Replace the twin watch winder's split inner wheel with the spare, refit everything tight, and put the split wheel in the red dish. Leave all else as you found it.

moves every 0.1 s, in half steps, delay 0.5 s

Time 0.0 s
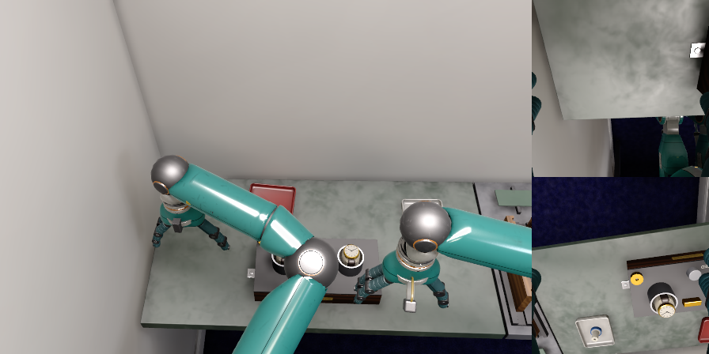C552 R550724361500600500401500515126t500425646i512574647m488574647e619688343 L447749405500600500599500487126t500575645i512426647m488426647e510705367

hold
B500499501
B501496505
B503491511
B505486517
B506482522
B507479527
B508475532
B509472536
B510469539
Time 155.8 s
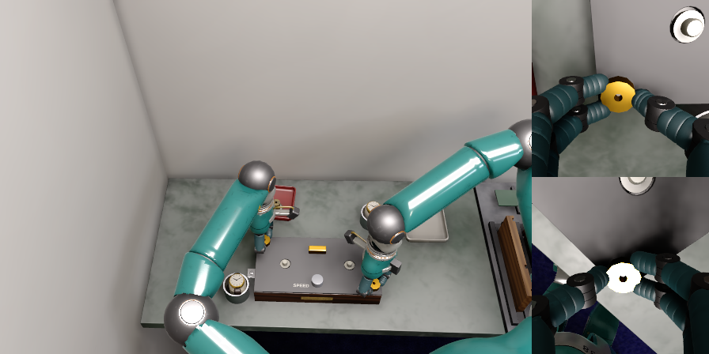C552 R545768390500600500567500574016t500483644i512516646m488516646e612690418 L485768417500600501485501401016t500517644i512483646m488485645e458717348

R502500500500498500500t500498500i500502500m500502500 Lt500502500i500498500m500498500
R502500500500490500500t500498500i500503500m500503500e500496498 L504500499500490500500t500503500i500497500m500497500
R502500500500450500500t500497500i500504500m500504500e499506504 L504500499498450500500t500503500i500496500m500497500
R502500498500406500500t500496500i500506500m500505500 L502500500498406500500t500505500i500495500m500494500
R502500500500384500500t500496500 L500500502498384500500m500494501
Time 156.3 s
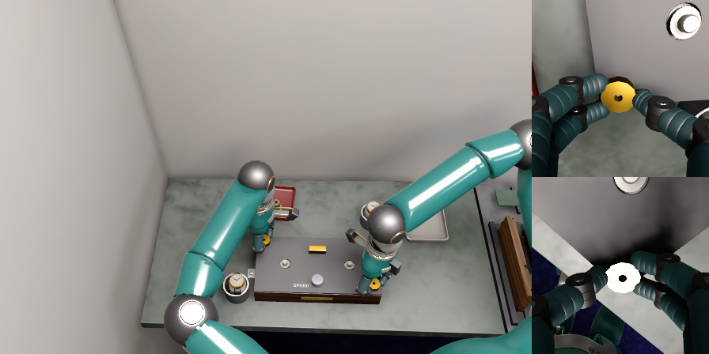C552 R545768390500600500568500574018t500482645i512516646m488516646e612690418 L486768417501600500484501401018t500518644i512482647m488484645e458717348

R502500500498380502500m500503500e500530518 L500500502500380500500t500502501i500498500e506484497
R502500500498378502500 L502500502500378500500m500498501
R502500500500378502500e500528514 L502500500500378500500
R500502502500378500500 L500500502498378500500
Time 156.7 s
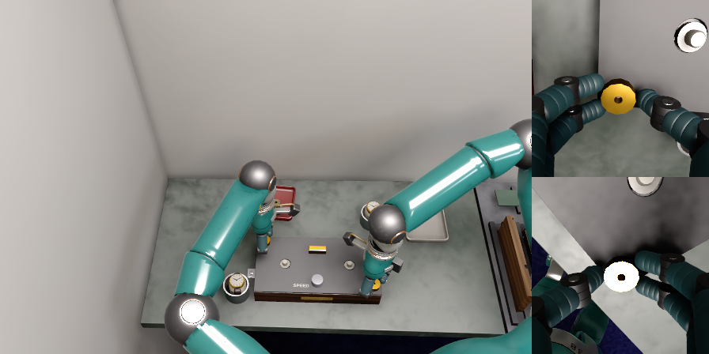C552 R546768390500600500537500593027t500477645i512521646m488521646e612692419 L486768417501600500519500402028t500523645i512477647m488479646e459716348

R500500502500378500500e495526511 L500500502498376500500
R500500502500378500500 L500500502500378500500
R500500500500378502500e497524510 L500500500500378500500e506482497
R500500500500378500500 L498500500500378500500
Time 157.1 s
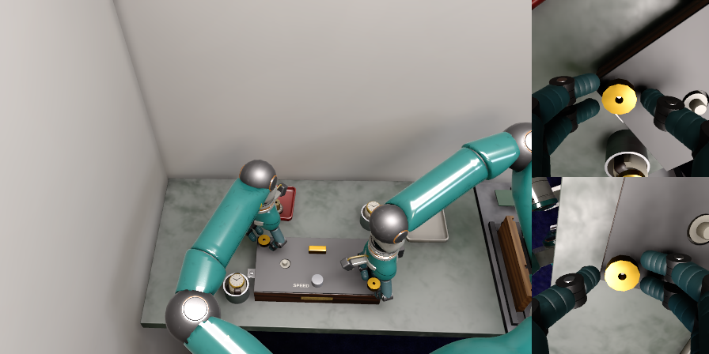C552 R546768390500600500462500592032t500475645i512524646m488524646e612697422 L486768417500600500582500443033t500525646i512476647m488475647e459714348

R500500502500378500500 L498498502500378500500
R498500502498380500500e499524510 L498500500498378500500t500501500
R498500502498380502500 L498500502498378500500
R498500500500378502500 L500500500500378500500e506484499
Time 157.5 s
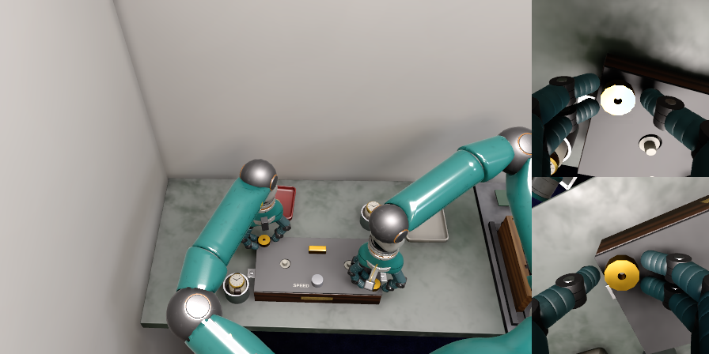C552 R546768390500600500401500517033t500475645i512524646m488524646e611704426 L486769418501600500592499540033t500525646i512476647m488475647e460711348

R500500500500378500500 L500500500500378500500
R498500500500378500500e495518505 L498498500500378500500
R498500500500378502500 L498502500498378500500
R498500500500378502500 L498500498498378500500e508482497
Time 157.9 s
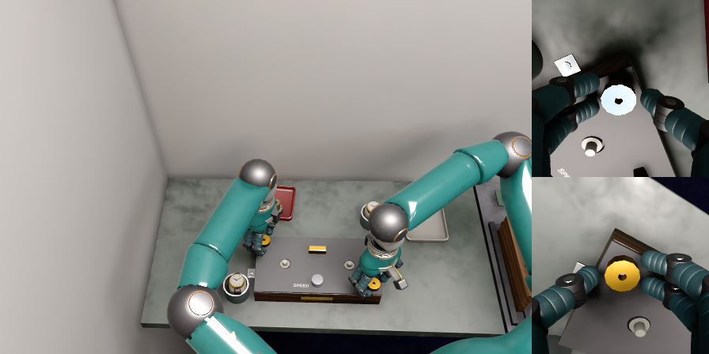C552 R546768390500600499418500443033t500475645i512524646m488524646e611709427 L486768418500600500537500593033t500525646i512476647m488475647e461709347

R498500498500378502500 L500500498500378500500
R500500498500380500500 L500498498500378500500
R500500498500378500500e492520503 L500500498500378500500e510480497
R498500500500378502500 L500500500500378500500
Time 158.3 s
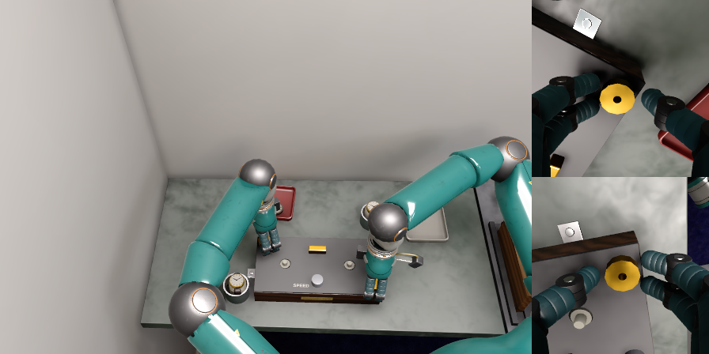C552 R546768390500600499493499400033t500475645i512524646m488524646e610714429 L486768418500600500450500587033t500526646i512476647m488475647e462706347

R500500498500378502500 L500500498498378500500
R500500498500380500500e492516501 L500500498500380498500
R500500498500386500500 L500500498500386500500
R500500498500428502500 L502500498500428500500
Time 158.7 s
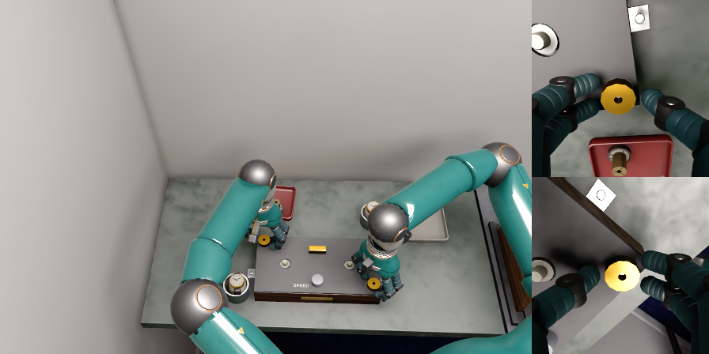C552 R546768390500600499581499441033t500475645i512524646m488524646e608720430 L486768418500600500400500504034t500526646i512476647m488475647e464701346

R500502500500472500500 L502500500500472500500
R500500502500496500500
R500500500
Rt500503500i500497500m500497500 Lt500495500i500505500m500505500
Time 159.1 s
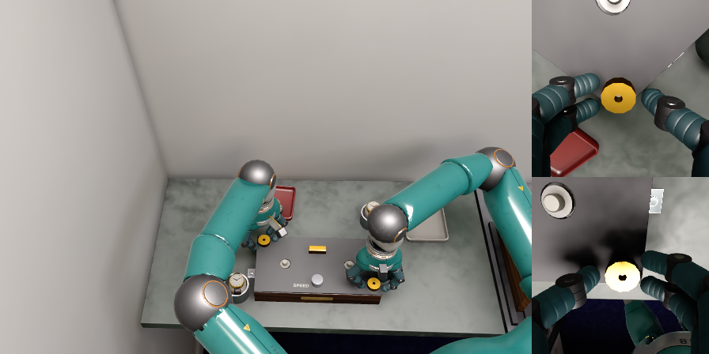C552 R545768390500600500597500523033t500475645i512524646m488524646e606724430 L486768417500600500433501426034t500526646i512476647m488475647e466697346

Rt500504500i500496500 L500500500500502500500t500494500m500506500
Rt500504500m500496500 Lt500494500i500505500m500506500
R500500500500502500500t500504500i500496500m500496500 L500500500500502500500t500494500i500505500m500506500
Rt500504501i500496501m500496501 Lt500494500i500505500m500506500
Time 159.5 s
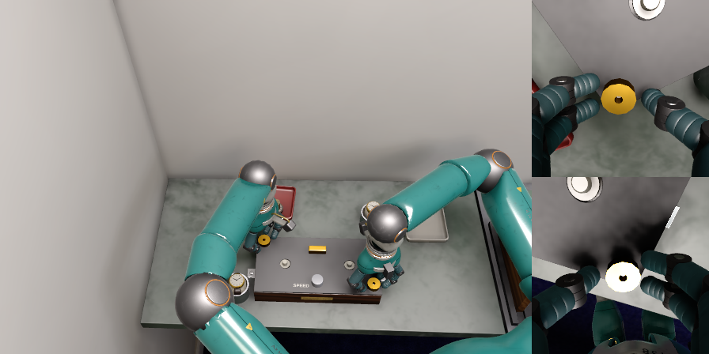C552 R545768390500600500594500535033t500475645i512524646m488524646e606725431 L486768417500600500442501418034t500526646i512476647m488475647e467697346

R500500500500502500500t500504500i500496500m500500501 L500500500500502500500t500500499i500506500m500501500
R500500500500502500500t500502500i500495500m500502500 Lt500492497i500506498m500507497
Rt500507497i500495498m500494498 L500500500500502500500t500477489i500516493m500518492
R500500500500510500500t500521491i500485494m500483494 L500500500500510500500t500465480i500526487m500528487
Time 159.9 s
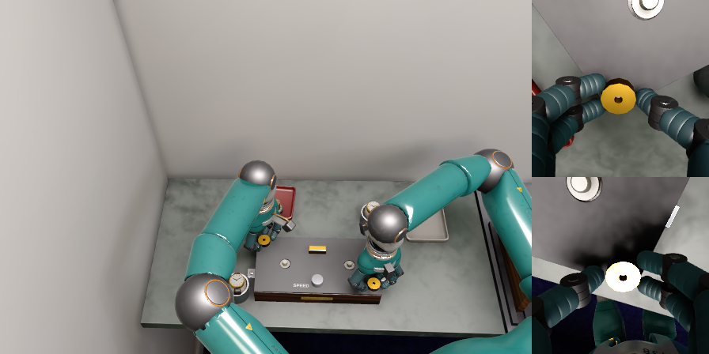C552 R545768390500600500594500534024t500479645i512520646m488520646e606725431 L486768417500600500441501419021t500520646i512481647m488481647e467697346

R500500500500548500500t500523489i500482493m500481493 L498500502500548500500t500462476i500528485m500530485
R500500502500590498500t500525488i500481492m500481493e506480497 L498498502500590500500i500528485e497510504
R500500502500614498500t500526487i500479491m500480492 L498498502500614500500t500464477
R502498502500620500500t500526486 L500498502502620500500
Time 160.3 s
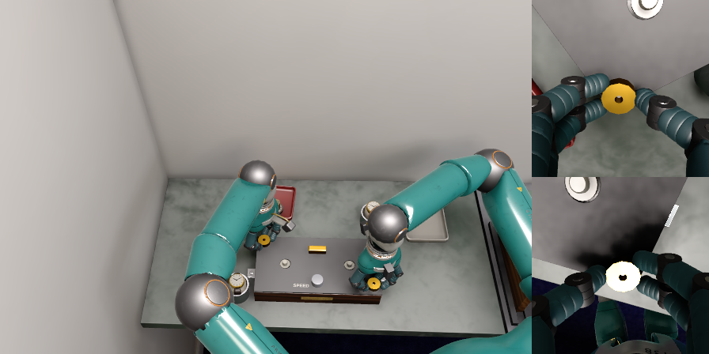C552 R545768390500600500594500533020t500482645i512517647m488520646e606725431 L486768417500600500440501420017t500518645i512484647m488483647e467697346

R502498500500620500500t500526486m500479492 L500498502502622500500
R502500500500620498500t500527485i500478490m500479491e505474495 L500498502500622502500
R502500500500622498500t500528485m500478491 L500498502500622502500
R502498500500622500500t500531482i500475488m500476489 L502498502502622500500
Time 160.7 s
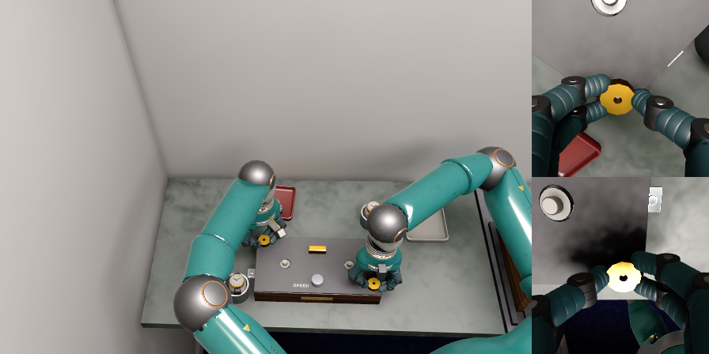C552 R545768390500600499599500489016t500484645i512516646m488517646e607724430 L486769417501600500412500453015t500516645i512484646m488484646e466698346

R502498500500622500500t500533480i500473487m500474488e507474495 L502498502502622500500e496512501
R502500498500622498500t500534478i500472485m500472486 L502498502502622500500
R502500498500622498500 L502498500502622502500
R500498498500622498500i500472486e503472492 L502498500502622500500
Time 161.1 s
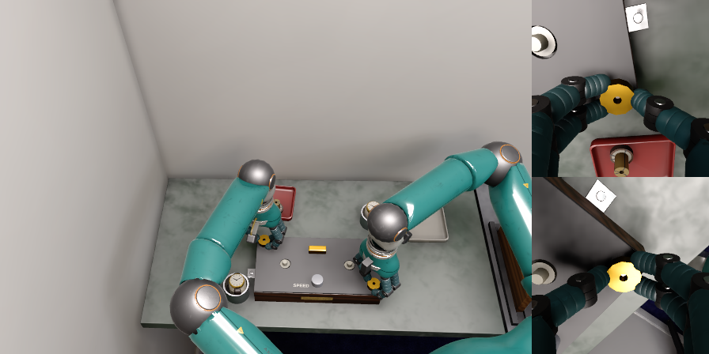C552 R546768391500600500544499410016t500484645i512516646m488517646e609718430 L486769418500600500413500550015t500516644i512484646m488484646e463704347

R500498498502622500500 L502498500500622500500
R500498498502622500500 L502498500500622500500e498508502
R500498498500622500500 L500498498502622500500
R498498498500622500500e503472490 L500498498502622500500
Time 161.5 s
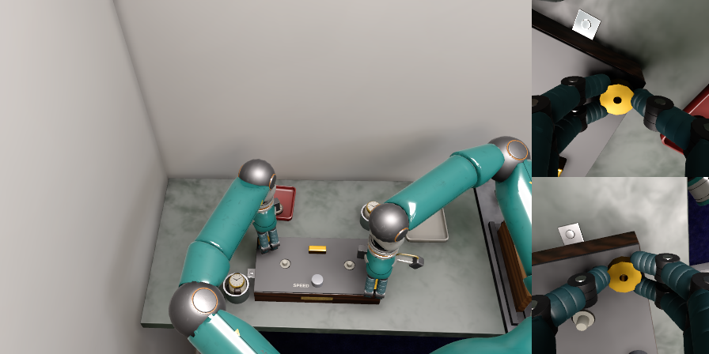C552 R546769391500600499469500405015t500484644i512516646m488517646e610714429 L486769418501600500473500596015t500516644i512484646m488484646e462706347

R498498498500622498500 L500498498502622500500
R498498500500622498500 L500498498502622500500
R498498500500622498500e502470488 L500498498502622500500e496508499
R498500500502622500500 L498498498500622500500
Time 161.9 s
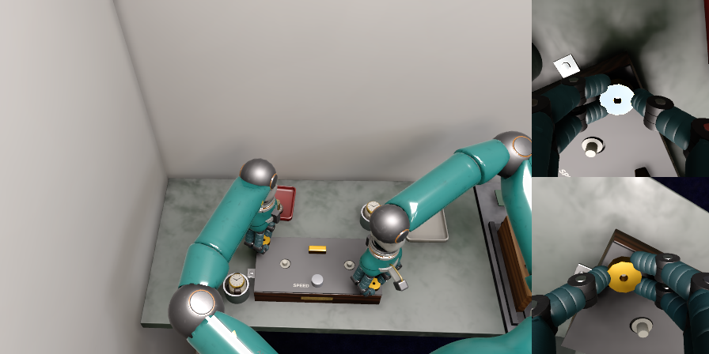C552 R547769390500600500406500465015t500484644i512516646m488517646e611709427 L486769418500600499558500581015t500516644i512484646m488484646e461709348

R498500500502622498500 L498498498500622500500
R498500502500622498500e500472484 L498498500500622498500
R498498502500622498500 L498498500500622498500e498508500
R498498502500622500500 L498498500500622500500
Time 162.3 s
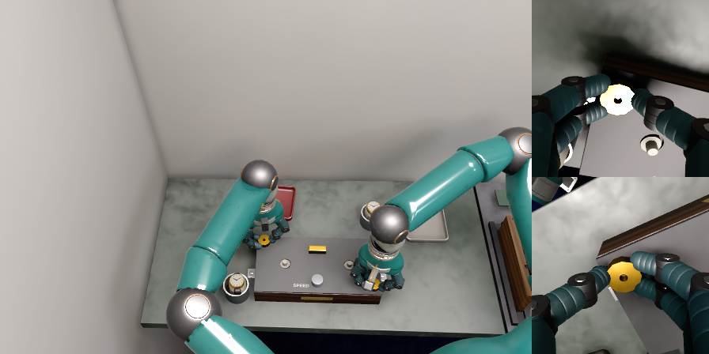C552 R546769390500600499414500551015t500484644i512516646m488517646e612703425 L487769418500600500600500505015t500516645i512485646m488484646e460712348

R499500504500622500500 L498498500502622500500
R501500504500614498500e500470482 L498498500500614500500
R500500502500572498500 L498498502500572500500
R502500502500528500500 L498498502500528500500
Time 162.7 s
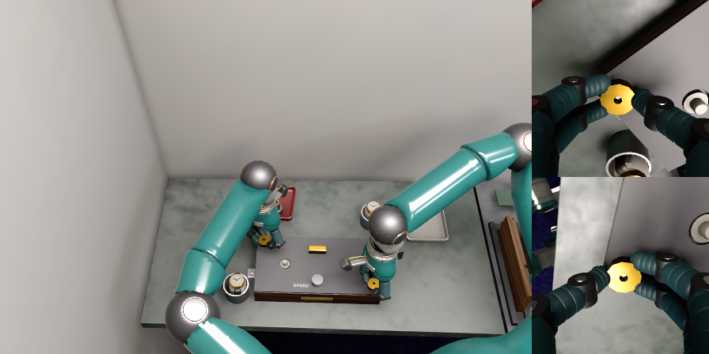C552 R546769389500600500497500600015t500484644i512516646m488517646e612695421 L486769417500600500558500418015t500516645i512485646m488484646e459715348

R502498502
hold
Rt500527486i500478490m500479491 Lt500472485i500522490m500523490
Rt500510496i500492497m500492497 L500498502t500490496i500508497m500508497
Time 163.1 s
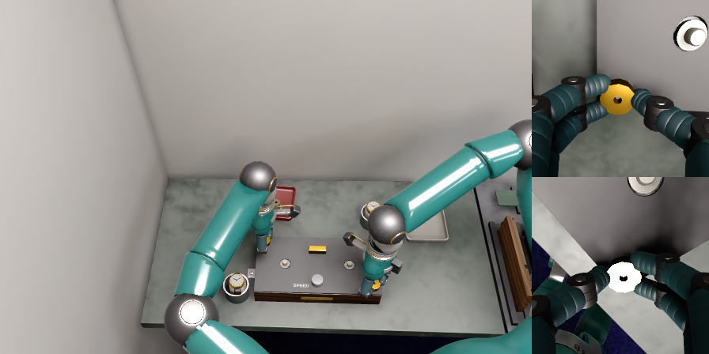C552 R545769389500600500563500577015t500484644i512516646m488517646e612691419 L486769417500600500489500401015t500516645i512484646m488484646e458717348

Rt500499500i500501500m500501500 Lt500501500i500499500m500499500
R502500502500498500500t500498500i500502500m500502500 Lt500502500i500498500m500498500
R500500500500490500500t500498500i500503500m500503500 L500498500498490500500t500502500i500497500m500497500
R500500500500450500500t500497499i500504500m500504500 L500500500498448500500t500503500i500496500m500496500
R502500500500406500500t500495500i500507500m500506500 L502500500500406500500t500505500i500493500m500493500e502490498
R502500500500384500500t500495500i500505500 L502502500500384500500i500493500m500495500
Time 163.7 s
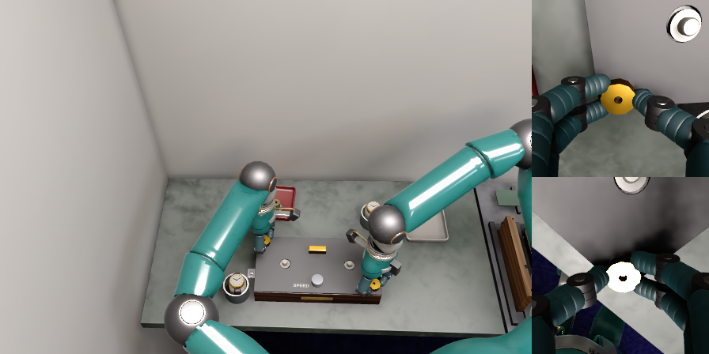C552 R545768390500600500568500574017t500483645i512516646m488517646e612690418 L486769417500600501484501401017t500518645i512484646m488484646e458717348

R502500500500380500500t500497501m500502501e500528516 L502500500500380500500i500496500
R502500500500380500500 L502500502500378498500i500499500e504486499
R502500500498378502500 L502500502500378500500
R500500500498378502500e500528514 L500498502500378500500
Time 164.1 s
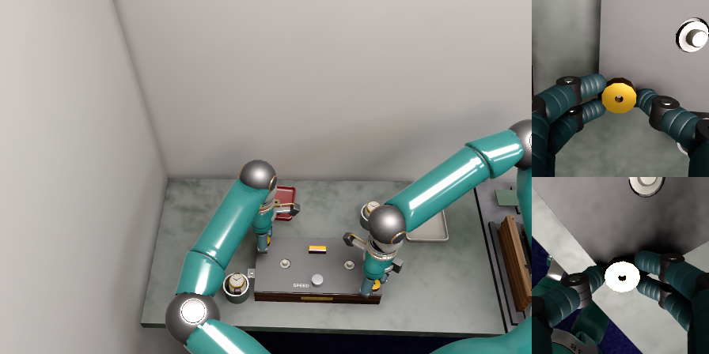C552 R546768390500600500538500593027t500478645i512521646m488522646e612693420 L486769417500600500519500402027t500523645i512479646m488479647e459716348

R502502502500378500500 L500502502498378500500
R500500502500378500500 L498500500500378500500e504488499
R500500502500378500500e497524510 L500500500500378500500
R500500502500380502500 L500500500500378500500
